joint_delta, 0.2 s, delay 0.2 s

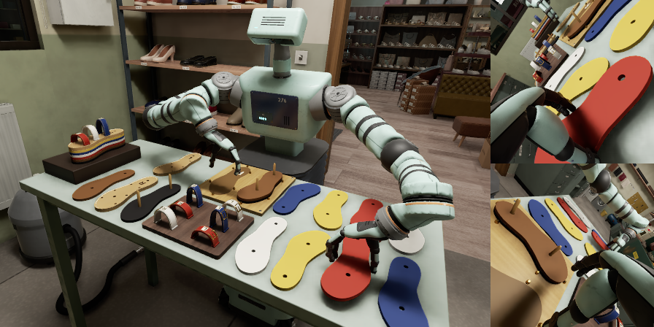R joints 73 43 -45 111 112 -88 10, 450 -7 99, 3 1 -100, -1 100 1, 79, tips 13 -6 104, 18 85 105, 3 85 105. L joints 63 58 -23 48 138 -119 -50, 590 404 37, 5 -1 -100, -3 100 -1, 67, tips 13 3 104, 18 -75 105, 3 -78 105. Torso joints 171. Base. Camera 1151 445 473, -81 -44 -40, -49 87 3

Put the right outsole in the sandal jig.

R474555552380595458336501t500500500i500500500m500500500 L413581520798537583659483t500486501i499507500m500505500 B500500500
